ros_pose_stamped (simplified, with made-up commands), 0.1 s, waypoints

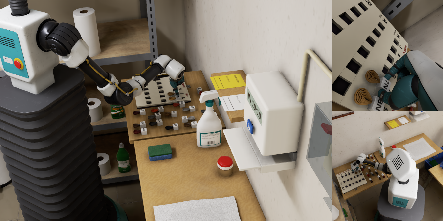R 543 -326 852, 14 -10 -99, 76 65 4, 12, tips 15 27 124, 15 63 125, 7 45 63, -10 43 56, -22 41 51. Base. Camera -1059 -1338 2092, 67 46 -58, 53 -85 -5
pose: {position: {x: 0.5432, y: -0.3256, z: 0.8517}, orientation: {x: 0.418, y: 0.905, z: -0.017, w: 0.084}}
gripper: {position: 0.0117}
thumb: {thumb_x: 0.0151, thumb_y: 0.0275, thumb_z: 0.1238}
index: {index_x: 0.0154, index_y: 0.0634, index_z: 0.1253}
middle: {middle_x: 0.0069, middle_y: 0.0449, middle_z: 0.0625}
ring: {ring_x: -0.0104, ring_y: 0.0431, ring_z: 0.0558}
little: {little_x: -0.0219, little_y: 0.0414, little_z: 0.0511}
base: {forward: 0.0000, left: 0.0000, turn_left: 0.000}

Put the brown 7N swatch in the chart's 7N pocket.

pose: {position: {x: 0.5415, y: -0.3267, z: 0.8577}, orientation: {x: 0.417, y: 0.905, z: -0.015, w: 0.087}}
gripper: {position: 0.0222}
thumb: {thumb_x: 0.0152, thumb_y: 0.0189, thumb_z: 0.1243}
index: {index_x: 0.0154, index_y: 0.0703, index_z: 0.1248}
middle: {middle_x: 0.0064, middle_y: 0.0428, middle_z: 0.0692}
ring: {ring_x: -0.0099, ring_y: 0.0410, ring_z: 0.0600}
little: {little_x: -0.0210, little_y: 0.0388, little_z: 0.0552}
base: {forward: 0.0000, left: 0.0001, turn_left: 0.000}
